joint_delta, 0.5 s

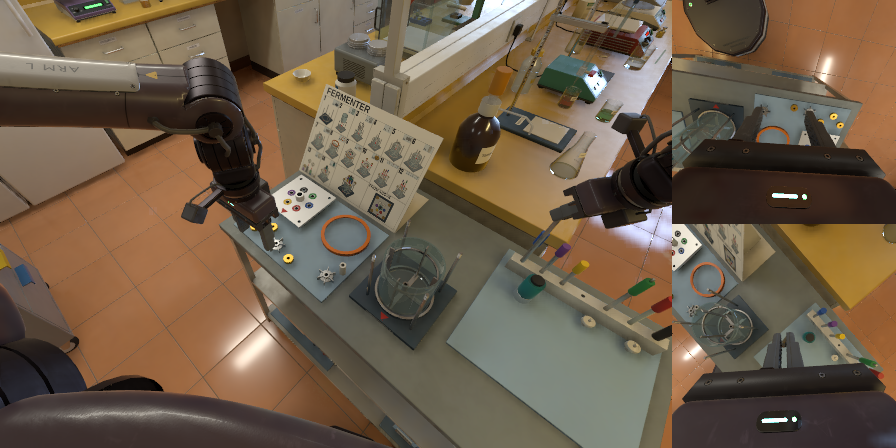R joints 116 57 -114 101 -61 6 107, 582 -250 342, 38 20 -91, 47 -88 1, 7. L joints 127 56 -133 116 -71 12 124, 428 276 273, 0 0 -100, 36 93 0, 61. Torso joints 825. Base. Camera 129 22 751, 60 19 -78, 29 -96 0

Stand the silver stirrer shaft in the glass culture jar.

R508353560569480489673493 L501501500500499501500500 T499
